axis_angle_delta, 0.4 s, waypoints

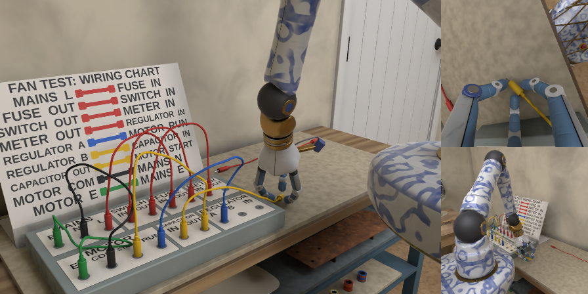R 428 97 35, 18 -30 -94, -50 79 -35, 26, tips 0 -22 146, 18 11 146, -18 11 147. Base. Camera -167 764 461, 73 -60 -34, -64 -77 0

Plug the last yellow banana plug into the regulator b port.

position: 0.0 0.0 -0.8; rotation: 0.02 -0.99 0.12 0.1; gripper: 1.5; thumb: 0.0 0.4 0.0; index: -0.6 -0.3 0.0; middle: 0.5 -0.3 -0.1
base: 0.0 0.0 0.0
